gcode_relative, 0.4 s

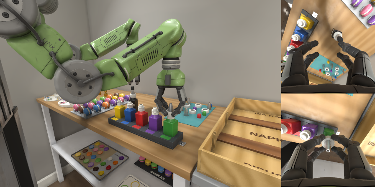R 415 -200 977, 0 0 -100, 59 -81 0, 13, tips 19 -14 146, 18 15 146, -18 13 146, -18 -14 146. L 434 100 1045, 0 0 -100, 58 81 0, 52, tips 19 34 146, 18 -34 146, -18 -34 146, -18 34 146. Base. Camera 83 -563 1170, 49 84 -25, 86 -51 -4

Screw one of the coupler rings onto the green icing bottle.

T1 G91 G1 X-0.3 Y-0.6 Z0.7 A0.5 B0.2 C9.5 S22.8
T1 M100 (thumb) 0.2 -7.2 0.3
T1 M100 (index) 0.0 6.5 0.6
T1 M100 (middle) 0.0 8.6 0.5
T1 M100 (ring) 0.0 -8.6 0.5
T2 G91 G1 X0.0 Y0.0 Z0.0 A0.0 B0.0 C0.0 S53.4
